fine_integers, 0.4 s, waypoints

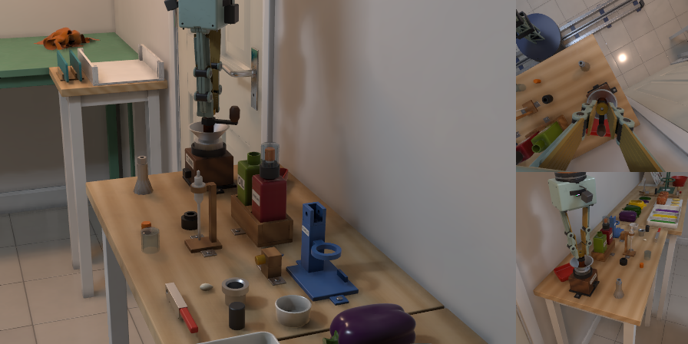R 804 358 177, 0 0 -100, 59 81 0, 27. Camera 334 -1184 629, 33 88 -35, 94 -35 1
80429,35760,17715,-9754,-29844,23,2672

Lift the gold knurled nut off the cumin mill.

80441,35764,18058,209,-31408,14,4
